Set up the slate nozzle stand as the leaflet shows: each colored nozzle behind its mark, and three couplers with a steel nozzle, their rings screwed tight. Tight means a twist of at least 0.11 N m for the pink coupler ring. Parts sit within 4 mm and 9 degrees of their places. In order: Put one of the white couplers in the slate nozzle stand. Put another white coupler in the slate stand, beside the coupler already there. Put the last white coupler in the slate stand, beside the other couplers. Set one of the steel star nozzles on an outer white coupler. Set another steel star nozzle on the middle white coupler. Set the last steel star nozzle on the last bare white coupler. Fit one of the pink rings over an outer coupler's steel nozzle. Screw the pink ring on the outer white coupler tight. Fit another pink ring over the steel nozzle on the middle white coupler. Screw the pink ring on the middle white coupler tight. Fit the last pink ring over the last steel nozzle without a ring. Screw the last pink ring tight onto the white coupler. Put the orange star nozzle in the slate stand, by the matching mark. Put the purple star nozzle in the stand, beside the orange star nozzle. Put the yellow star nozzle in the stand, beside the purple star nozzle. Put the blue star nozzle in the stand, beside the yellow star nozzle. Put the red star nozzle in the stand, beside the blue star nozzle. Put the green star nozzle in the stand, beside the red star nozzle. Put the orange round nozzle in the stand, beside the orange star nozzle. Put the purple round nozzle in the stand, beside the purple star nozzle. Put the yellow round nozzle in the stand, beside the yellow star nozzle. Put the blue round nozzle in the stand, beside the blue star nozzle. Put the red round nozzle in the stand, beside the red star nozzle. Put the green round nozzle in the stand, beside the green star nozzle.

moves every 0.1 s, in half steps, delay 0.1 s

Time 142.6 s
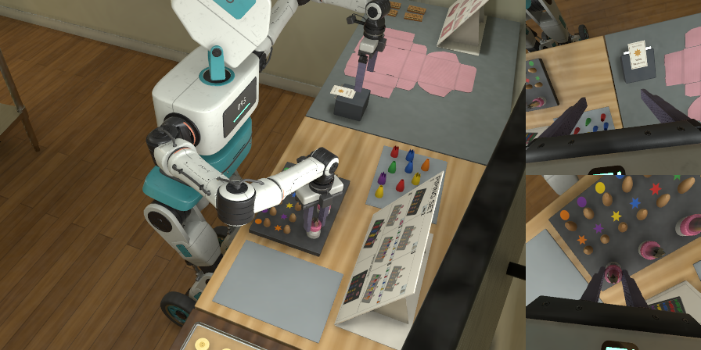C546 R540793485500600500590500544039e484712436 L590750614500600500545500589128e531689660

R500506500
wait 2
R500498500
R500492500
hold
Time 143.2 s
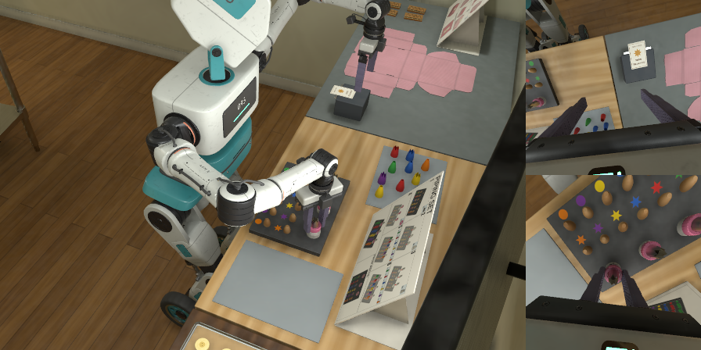C546 R540794485500600500590500544039e484712436 L590750614500600500545500589128e531689660

hold
hold
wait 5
R500500500500510500500
R500500500500520500500
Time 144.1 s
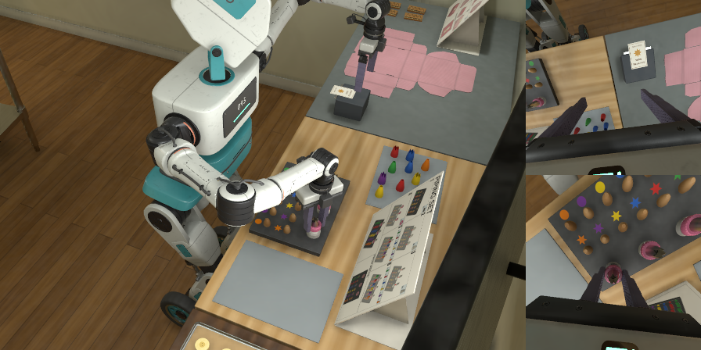C546 R540793485500600500590500544039e484712436 L590750614500600500545500589128e531689660

R500502500500524500500
R500502500500524500500
R500502500500524500500
R500502500500522500500
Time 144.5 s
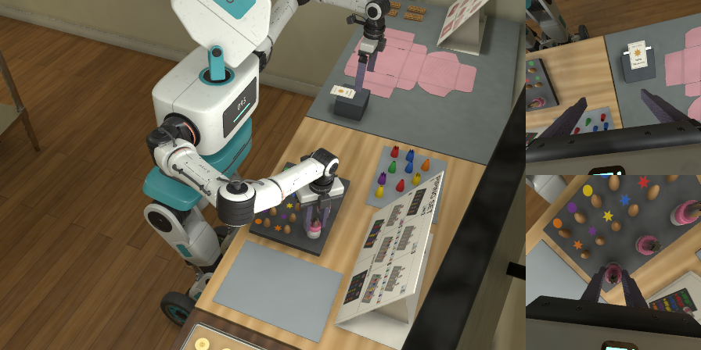C546 R540793485500600500596500528039e484712436 L590750614500600500545500589128e531689660

R500504500500512500500
R500508500500504500500
hold
hold
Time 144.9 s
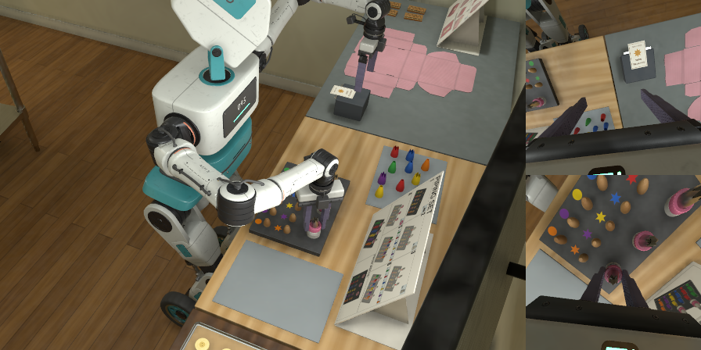C546 R540794485500600500598500518039e484712437 L590750614500600500545500589128e531689660

hold
R500498500
R500492500
hold
hold
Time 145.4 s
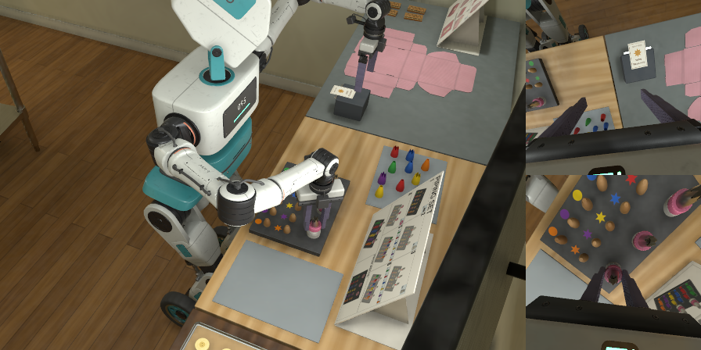C546 R540793485500600500598500517039e484712437 L590750614500600500545500589128e531690660

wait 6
R502500501
R504500499
hold
hold
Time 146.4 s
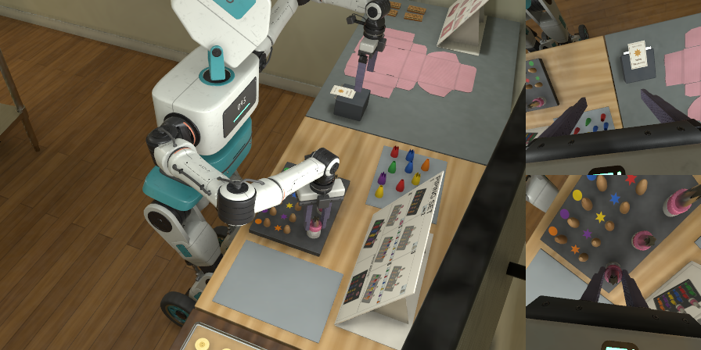C546 R540793484500600500598500518039e484712437 L590750614500600500545500589128e531689660

R496500501
R492498499
hold
R498500499
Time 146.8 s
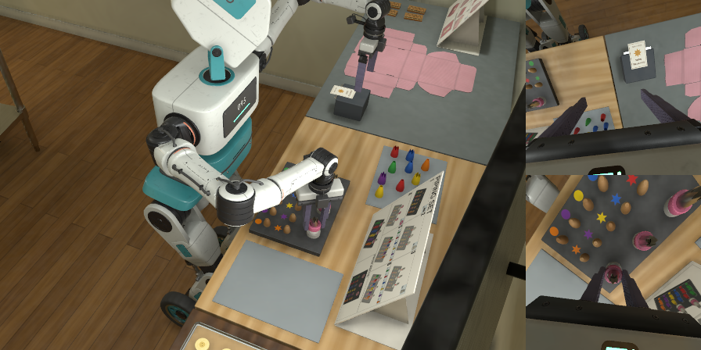C546 R539792484500600500598500518039e484712436 L590750614500600500545500589128e531689660

R502502501
hold
R502500501
hold
hold
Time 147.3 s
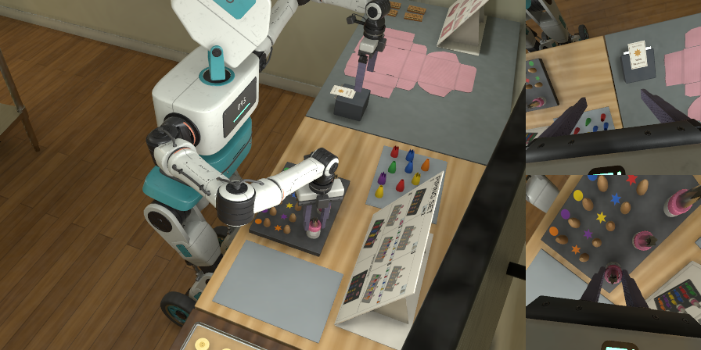C546 R540793484500600500598500518039e484712436 L590750614500600500545500589128e531689660

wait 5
R500500500500510500500
R500502500500518500500
R500502500500520500500
R500500500500520500500
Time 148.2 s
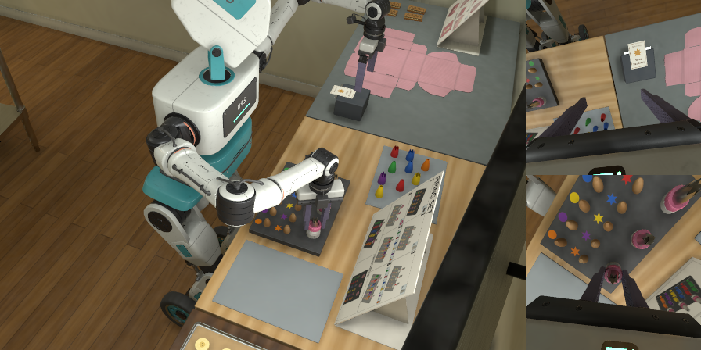C546 R540793484500600500599500511039e484712436 L590750614500600500545500589128e531689660

R500500500500520500500
R501502498500520500500e501492503
R501502498500518500500
R500502500500516500500
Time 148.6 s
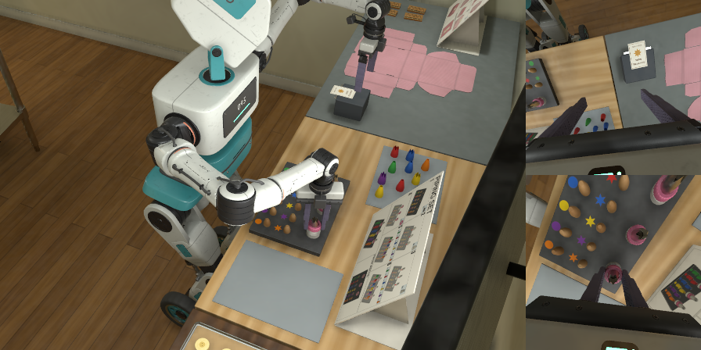C546 R540793484500600500600500495039e484711437 L590750614500600500545500589128e531689660

R500506500500510500500
R500508500
hold
R500502500
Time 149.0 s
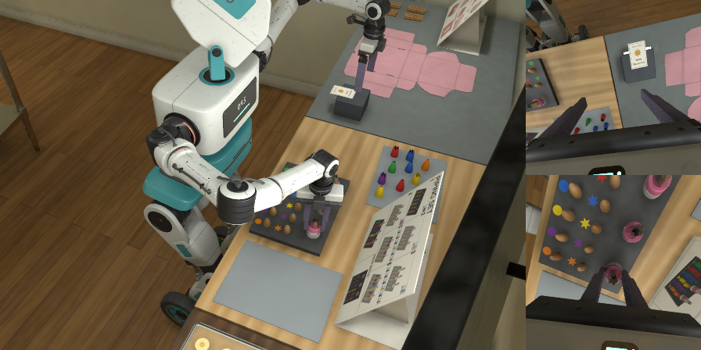C546 R540794484500600500599500487039e484711437 L590750614500600500545500589128e531689660

hold
hold
R500502500
R500504500500508500500
R500504500500544500500
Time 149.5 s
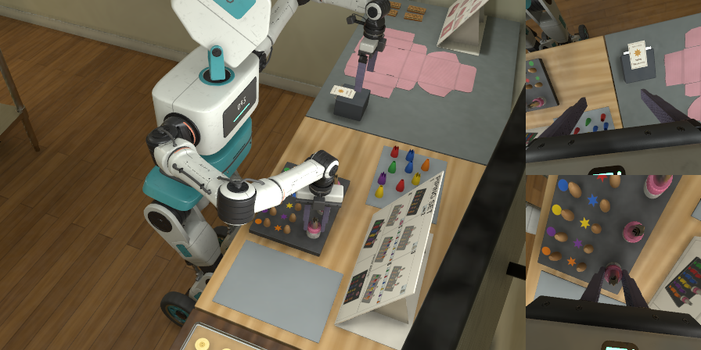C546 R540795484500600500599500486039e484711437 L590750614500600500545500589128e531689660

R500502500501582498500
R500500500500598500500
R500500500500600500500
R500500500500602500500e502488505
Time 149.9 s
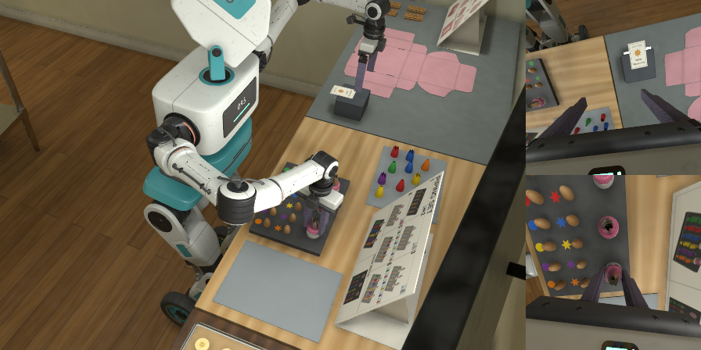C546 R540795484500600500573500432039e484711437 L590750614500600500545500589128e531689660

R500500500500602500500
R500500500498602499500
R500500500498602499500
R500500500500600500500
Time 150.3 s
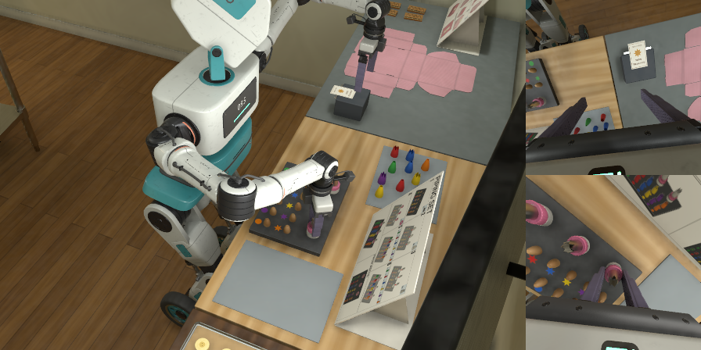C546 R540795484500600500503500400039e484709437 L590750614500600500545500589128e531690660

R500500500500600500500e501484504
R500500500500602500500
R500500500500602500500
R500500500500602500500
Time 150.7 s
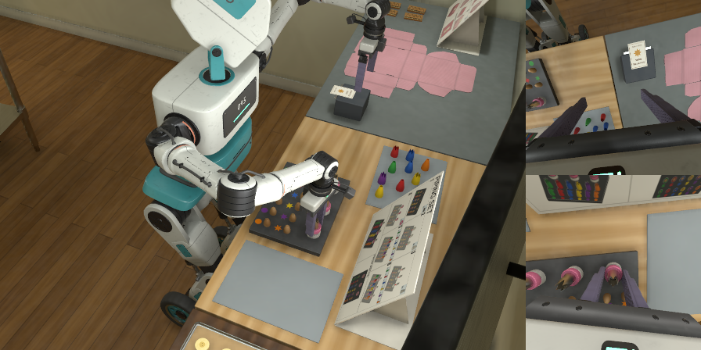C546 R540795484500600500432500427039e484707438 L590750614500600500545500589128e531689660

R498500499498602499500
R498500499498602499500
R498500499500602500500e502484507
R498500499500602500500
